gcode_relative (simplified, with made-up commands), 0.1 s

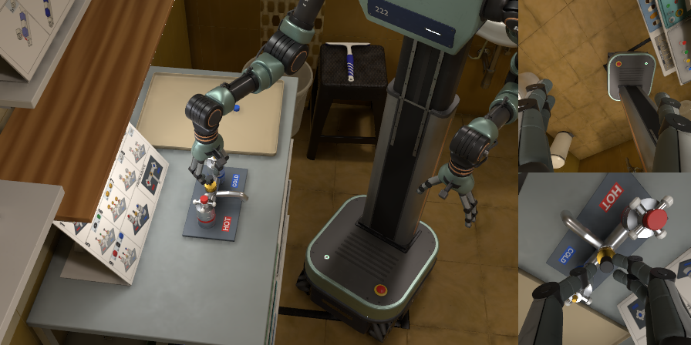R 535 -306 972, 0 0 -100, 96 -28 0, 20, tips 0 -19 146, 12 18 147, -12 18 147. L 243 249 971, -1 -2 -100, -7 -100 2, 126, tips 0 75 145, 12 -74 147, -12 -74 147. Base. Camera 1305 462 2244, -51 -40 -76, -61 79 -1

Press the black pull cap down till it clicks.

T1 G91 G1 X-0.2 Y0.3 Z2.0
